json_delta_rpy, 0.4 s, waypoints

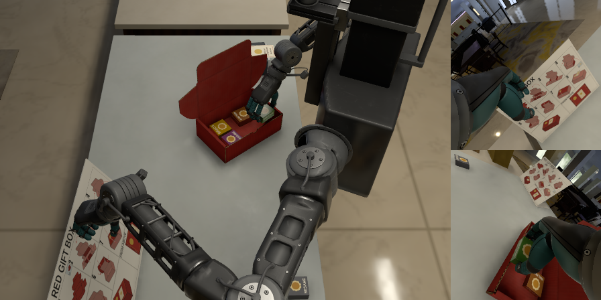R 303 -257 134, 1 -1 -100, 42 91 0, 53, tips 15 11 124, 21 78 125, 4 79 125, -12 79 121. L 467 443 343, -7 -1 -100, -99 -11 7, 35, tips 15 -22 124, 21 -71 125, 4 -72 125, -12 -73 122. Base. Camera -41 928 1416, 24 -59 -77, -92 -39 1

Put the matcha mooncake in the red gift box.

{"right": {"position": {"x": 29.0, "y": -17.5, "z": -57.8}, "rotation": {"roll": 0.0, "pitch": 0.0, "yaw": -4.0}, "grip": 0.40, "thumb": {"thumb_x": 0.6, "thumb_y": 15.2, "thumb_z": -2.0}, "index": {"index_x": -0.1, "index_y": -8.2, "index_z": -1.0}, "middle": {"middle_x": 0.1, "middle_y": -5.1, "middle_z": -1.0}, "ring": {"ring_x": -0.6, "ring_y": -2.6, "ring_z": -0.5}}, "left": {"position": {"x": -0.2, "y": 0.3, "z": 0.1}, "rotation": {"roll": 0.1, "pitch": 0.0, "yaw": 0.0}, "thumb": {"thumb_x": 0.0, "thumb_y": -0.1, "thumb_z": 0.0}, "index": {"index_x": 0.0, "index_y": -0.8, "index_z": 0.0}}, "base": {"forward": -0.1, "left": 0.0, "turn_left": 0.0}}
